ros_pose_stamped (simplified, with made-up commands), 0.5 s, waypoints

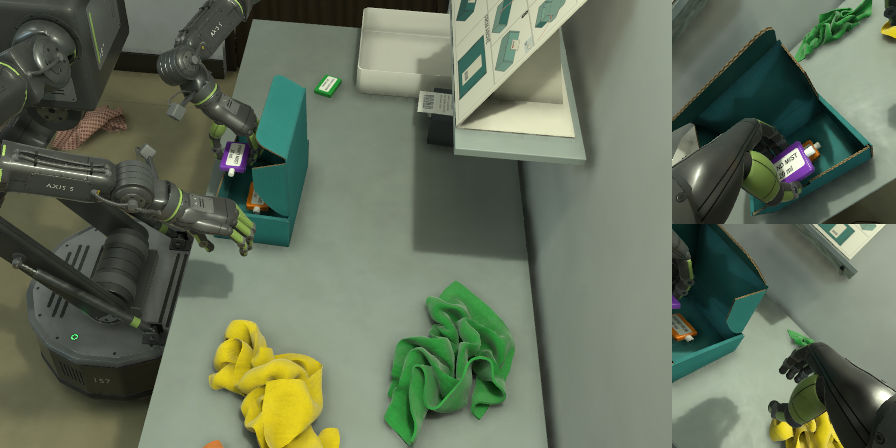R 404 -420 960, 16 5 -99, 95 26 17, 42, tips 15 18 124, 21 75 125, 4 75 125, -12 76 122, -28 77 109. L 380 -159 922, -1 -1 -100, -100 6 1, 47, tips 16 -12 124, 21 -74 125, 4 -74 126, -12 -74 122, -28 -69 109. Base. Camera 624 -1335 2028, -2 68 -74, 100 8 4
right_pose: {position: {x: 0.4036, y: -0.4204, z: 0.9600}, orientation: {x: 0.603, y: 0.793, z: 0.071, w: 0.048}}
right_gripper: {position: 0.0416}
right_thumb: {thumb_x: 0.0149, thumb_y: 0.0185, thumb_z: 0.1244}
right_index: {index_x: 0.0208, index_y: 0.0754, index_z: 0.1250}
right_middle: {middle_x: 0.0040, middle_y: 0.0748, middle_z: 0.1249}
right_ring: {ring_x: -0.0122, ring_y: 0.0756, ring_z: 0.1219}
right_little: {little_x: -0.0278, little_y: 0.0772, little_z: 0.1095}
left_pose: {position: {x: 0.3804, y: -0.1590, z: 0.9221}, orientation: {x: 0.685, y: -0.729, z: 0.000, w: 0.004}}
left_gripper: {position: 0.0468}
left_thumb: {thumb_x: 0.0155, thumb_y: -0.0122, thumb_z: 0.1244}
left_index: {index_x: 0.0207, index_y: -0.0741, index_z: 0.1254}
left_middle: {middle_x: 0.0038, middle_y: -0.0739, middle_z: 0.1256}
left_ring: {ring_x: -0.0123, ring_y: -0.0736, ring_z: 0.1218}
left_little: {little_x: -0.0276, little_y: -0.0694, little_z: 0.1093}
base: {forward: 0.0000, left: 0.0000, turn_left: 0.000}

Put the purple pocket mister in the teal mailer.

right_pose: {position: {x: 0.4040, y: -0.4210, z: 0.9595}, orientation: {x: 0.603, y: 0.793, z: 0.071, w: 0.047}}
right_gripper: {position: 0.0411}
right_thumb: {thumb_x: 0.0150, thumb_y: 0.0183, thumb_z: 0.1243}
right_index: {index_x: 0.0208, index_y: 0.0755, index_z: 0.1250}
right_middle: {middle_x: 0.0041, middle_y: 0.0749, middle_z: 0.1249}
right_little: {little_x: -0.0273, little_y: 0.0768, little_z: 0.1091}
left_pose: {position: {x: 0.4260, y: -0.1650, z: 0.8707}, orientation: {x: 0.688, y: -0.726, z: 0.000, w: 0.004}}
left_gripper: {position: 0.0319}
left_thumb: {thumb_x: 0.0160, thumb_y: -0.0319, thumb_z: 0.1216}
left_index: {index_x: 0.0212, index_y: -0.0636, index_z: 0.1234}
left_middle: {middle_x: 0.0040, middle_y: -0.0674, middle_z: 0.1242}
left_ring: {ring_x: -0.0121, ring_y: -0.0712, ring_z: 0.1215}
left_little: {little_x: -0.0277, little_y: -0.0692, little_z: 0.1093}
base: {forward: -0.0001, left: -0.0002, turn_left: 0.000}
